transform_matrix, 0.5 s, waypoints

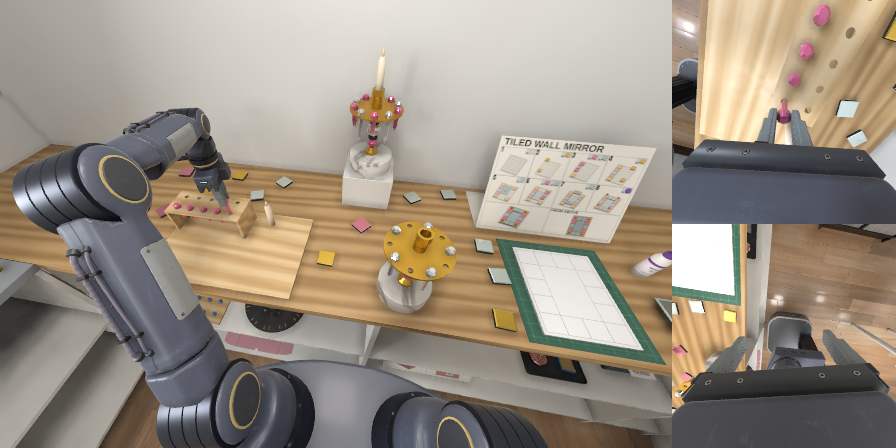R 118 -483 1193, 0 0 -100, -98 -21 0, 110. L 520 409 1014, 0 0 -100, 97 26 0, 19. Base. Head 8 49. Camera 49 11 1504, 65 9 -75, 14 -99 0
right matrix: 0.211 -0.978 -0.003 0.118 -0.978 -0.211 -0.001 -0.483 0.001 0.003 -1.000 1.193; gripper: 0.110
left matrix: -0.255 0.967 -0.002 0.520 0.967 0.255 -0.001 0.409 -0.001 -0.003 -1.000 1.014; gripper: 0.019
base: 0.000 0.000 0.000
head: 0.141 0.855

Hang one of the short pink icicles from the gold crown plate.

right matrix: 0.211 -0.978 -0.002 0.117 -0.978 -0.211 -0.001 -0.484 0.001 0.002 -1.000 1.192
left matrix: 0.276 0.961 -0.004 0.475 0.961 -0.276 -0.004 0.237 -0.005 -0.003 -1.000 1.079; gripper: 0.015
